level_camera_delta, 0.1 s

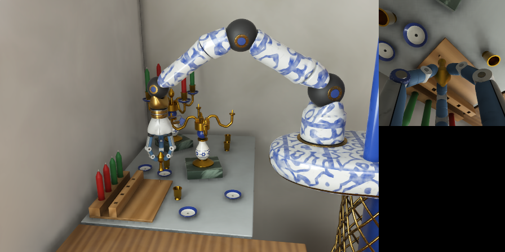R -116 483 1161, -1 100 -1, 5 0 -100, 20, tips 0 -16 146, 15 8 146, -18 10 146. Base. Camera 1395, -1 30 95, 100 3 0

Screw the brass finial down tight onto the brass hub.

R528445496500480500485t500517490i477489486m525486485 B500500500
